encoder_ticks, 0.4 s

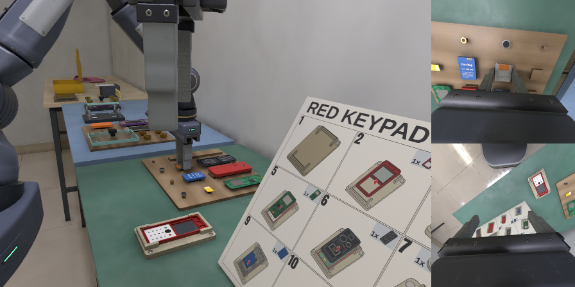R joints -43 28 -15 80 -11 83 31, 443 -43 287, 0 0 -100, 0 100 0, 110. L joints 20 30 -18 100 -12 41 1, 400 449 29, 0 0 -100, -47 88 0, 39. Torso joints 463. Base. Camera 481 -317 336, 1 95 -31, 100 0 3
1564,2365,1879,2961,1926,2989,2402,110,2280,2385,1848,3182,1912,2512,2064,39,463,0,0,2048

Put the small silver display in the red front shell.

1564,2365,1879,2961,1926,2989,2402,110,2272,2373,1847,3184,1909,2524,2068,34,463,0,0,2048
